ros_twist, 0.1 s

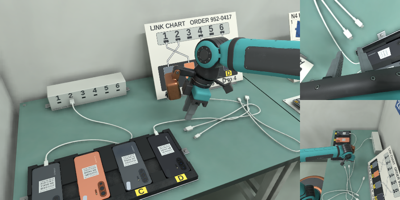R 477 245 901, 6 23 -97, -97 25 0, 34. Camera -71 547 1433, 75 -23 -62, -30 -96 0

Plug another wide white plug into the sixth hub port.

twist: {linear: {x: -0.004, y: -0.044, z: -0.051}, angular: {x: 0.12, y: -0.02, z: 0.69}}
gripper: {position: 0.034}
